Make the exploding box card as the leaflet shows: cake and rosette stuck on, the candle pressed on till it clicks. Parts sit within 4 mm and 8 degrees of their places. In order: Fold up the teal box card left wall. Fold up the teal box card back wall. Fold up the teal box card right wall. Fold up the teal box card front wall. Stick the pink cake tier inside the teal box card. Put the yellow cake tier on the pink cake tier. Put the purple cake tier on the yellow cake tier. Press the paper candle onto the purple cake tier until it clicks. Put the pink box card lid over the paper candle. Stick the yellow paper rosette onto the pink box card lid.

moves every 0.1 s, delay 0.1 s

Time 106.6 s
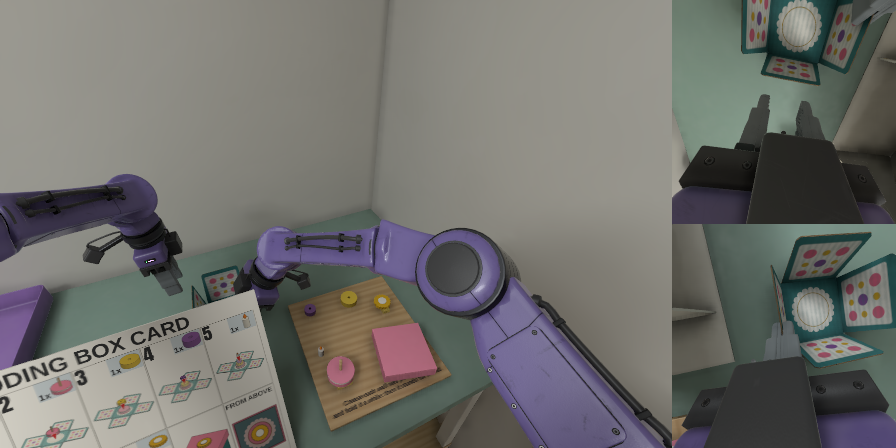C537 R447642356448585497461479590001e537564310 L414627362506600503538500408035e415542282

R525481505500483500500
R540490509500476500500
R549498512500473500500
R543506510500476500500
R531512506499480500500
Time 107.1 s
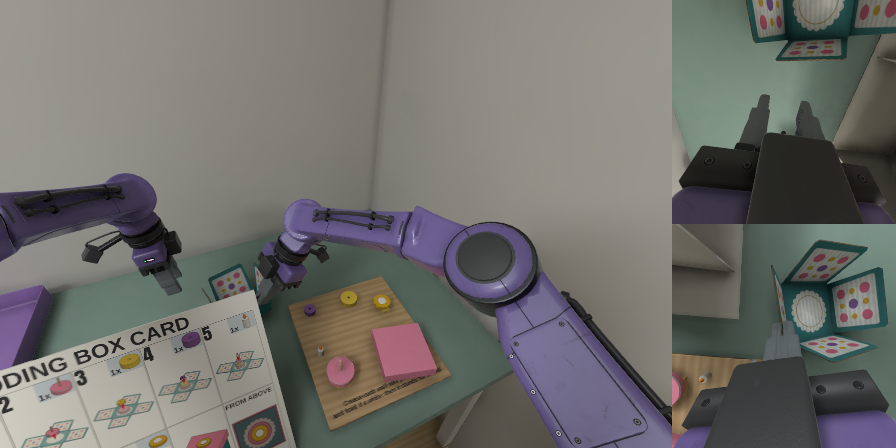C537 R463636360452585481434479572001e547566313 L413626362506600503538500408035e415541282

R515516502499488500500
R506517500
R501517500
R501515500
R500510500
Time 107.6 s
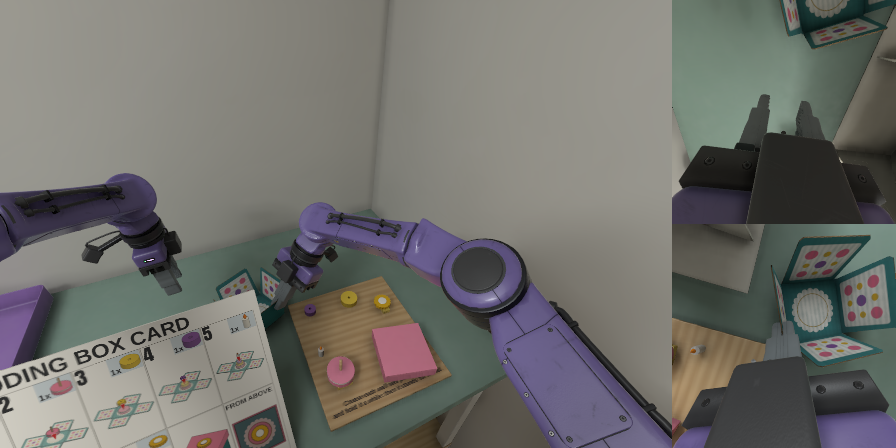C537 R467643360454585475426479564001e546573314 L414626362506600503538500408035e415542282

hold
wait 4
L499500500
hold
hold
R500501500
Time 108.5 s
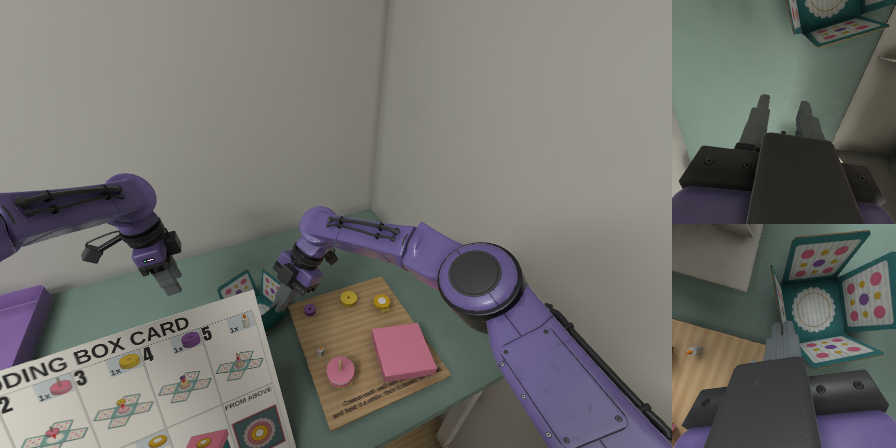C537 R467644360454585475427479565001e546573314 L413626362506600503538500408035e415542282

hold
hold
R500501500501500499533
hold
R500501500
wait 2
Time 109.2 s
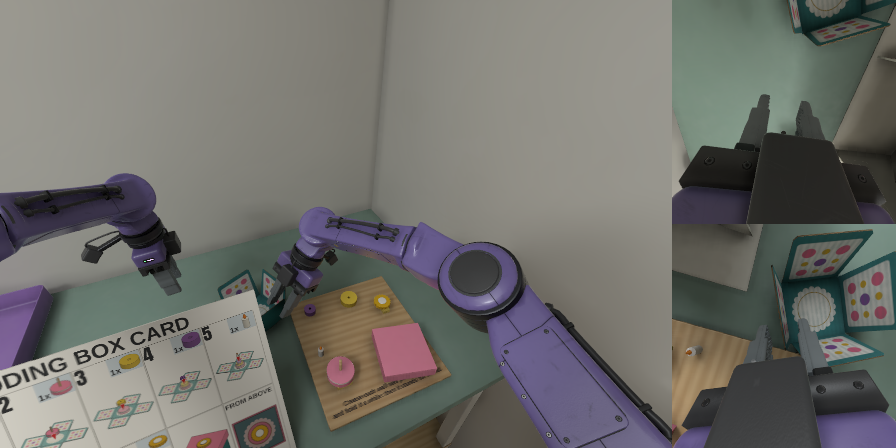C537 R467644360454585475426479564034e546573314 L413626362506600503538500408035e415542282

hold
R503493502
R509483505
R514474507
R516472508
R512478506
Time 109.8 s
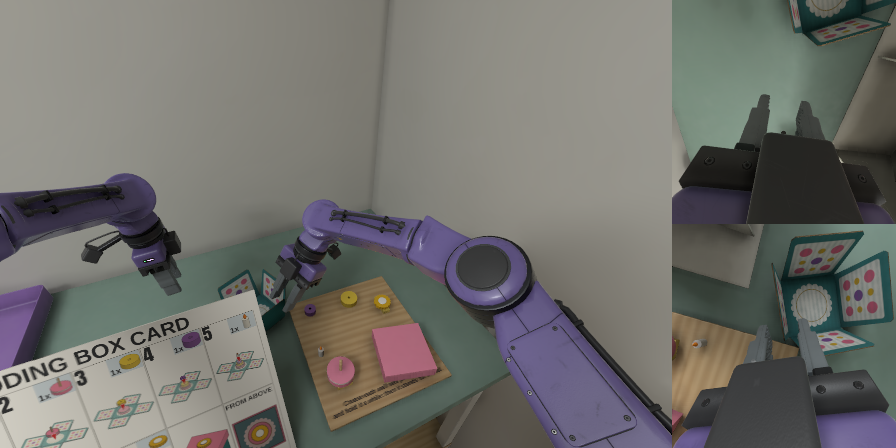C537 R471638362454586476427479564034e550568314 L413626362506600503538500408035e415542282

R506488503
hold
hold
hold
R508500491499505498490
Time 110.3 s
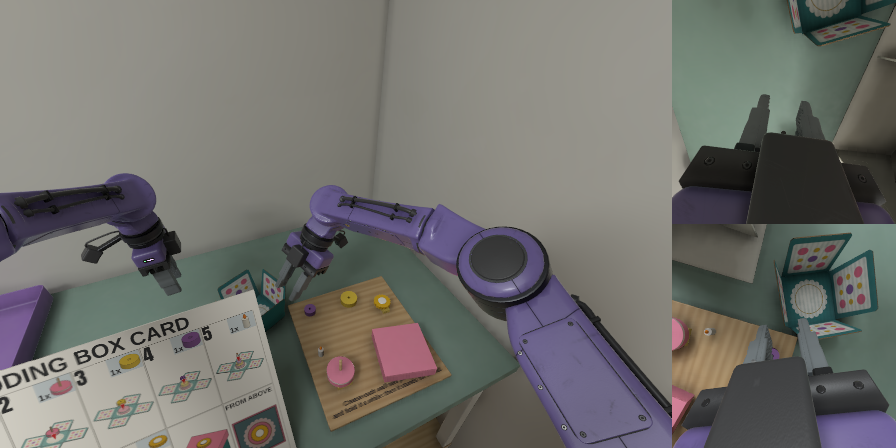C537 R473634363454585476427479565034e550567314 L413626362506600503538500408035e415542282

R517501480499510496500
R527500467498517494500
R534500457497522493500
R539500451495525492500
R540501449494527492500e535454474
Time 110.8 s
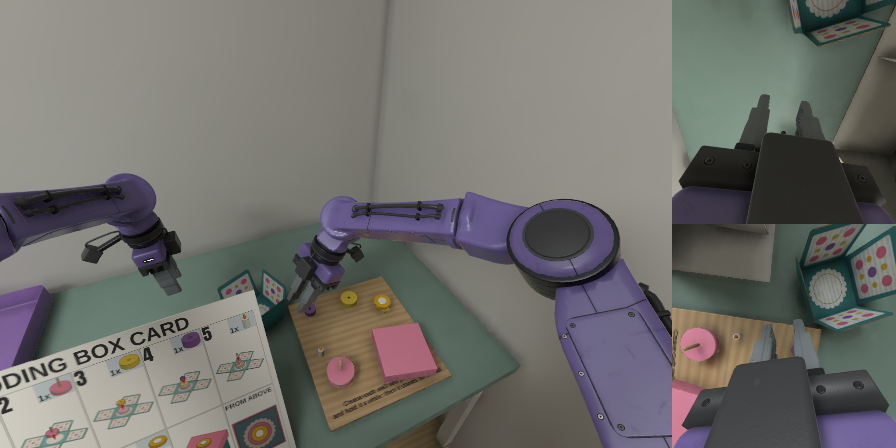C537 R481634353456588482439485578024e563554311 L413626362506600503538500408035e415542282

R538501452494525492500
R535501456494522493500
R529502465495518494500
R522504474496514495500
R513503486497508497500
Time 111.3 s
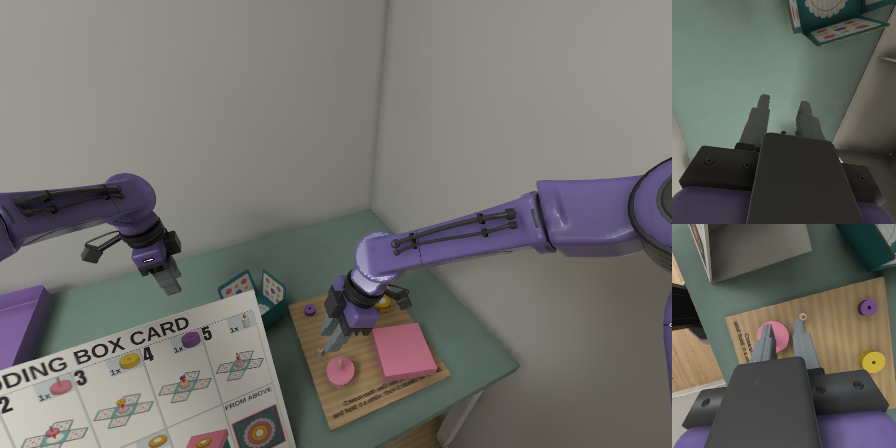C537 R498635332461591491471497596024e576535299 L413626362506600503538500408035e415542282

hold
hold
R500500500
hold
R500502499
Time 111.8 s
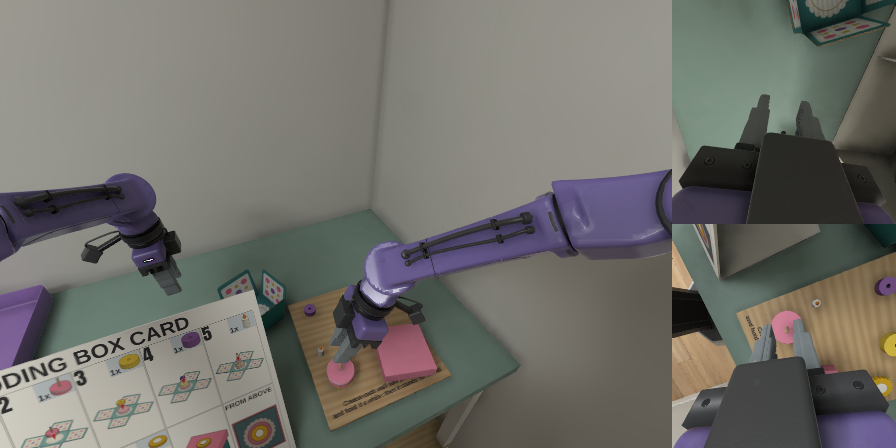C537 R501635329462592492478500598024e576532296 L413626362506600503538500408035e415542282

R500512500
R501523501
R501528501
R501527501
R500523501
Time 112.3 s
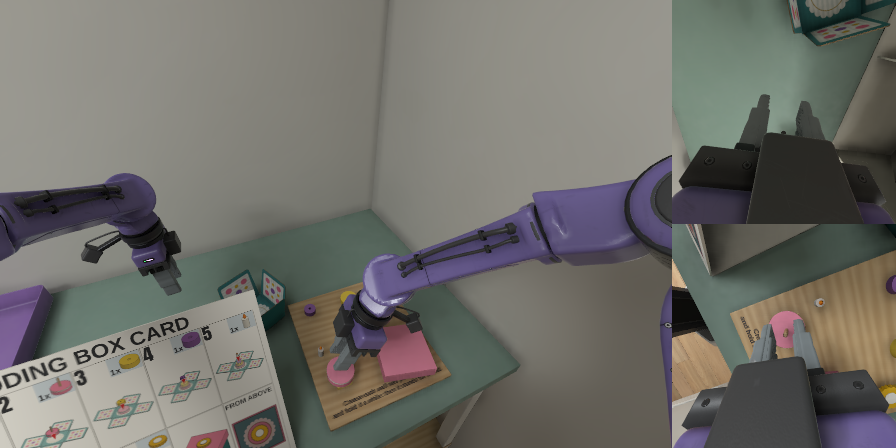C537 R501644329462592491478500598024e574537300 L413626362506600503538500408035e415541282

R500520500
R500512500
R500505500
hold
hold
